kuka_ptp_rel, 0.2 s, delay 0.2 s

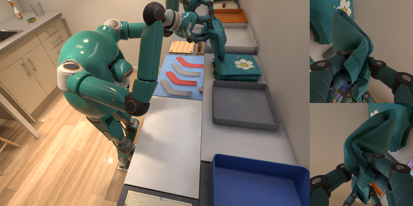R joints 82 33 -11 102 -129 93 39, 563 -58 585, 75 50 -43, -50 1 -86, 1, tips 0 -12 146, 12 6 147, -12 5 147. L joints 82 35 -10 101 -127 92 37, 570 70 585, 75 -50 -43, 50 0 87, 2, tips 0 12 145, 12 -8 148, -12 -6 147. Torso joints 487. Base. Camera 526 -729 877, -20 67 -71, 97 22 -7

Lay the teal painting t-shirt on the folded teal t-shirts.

R: PTP_REL {A1 -0.42, A2 -0.25, A3 -0.44, A4 -2.23, A5 -0.92, A6 -3.18, A7 -2.06}
R: GRIP(0.0)
L: PTP_REL {A1 0.13, A2 -0.21, A3 -0.63, A4 -2.54, A5 -0.94, A6 -2.35, A7 -1.63}
L: GRIP(0.0)
